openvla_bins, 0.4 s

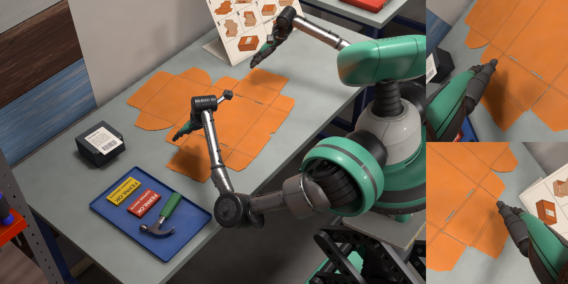R 229 -268 2058, 36 78 51, -77 -6 63, 28, tips 56 104 74, 26 141 101, 5 153 102, -18 145 97, -40 123 85. L -30 15 1803, 25 82 51, 61 28 -74, 28, tips 56 -104 74, 26 -141 101, 5 -153 102, -18 -145 98, -40 -123 85. Base. Camera 2140, -6 -71 -70

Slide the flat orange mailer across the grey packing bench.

108 126 141 128 128 128 73 128 128 128 128 128 128 128 128 128 128 128 128 128 128 128 101 143 123 120 136 127 74 128 128 128 128 128 128 128 128 128 128 128 128 128 128 128 128 128 128
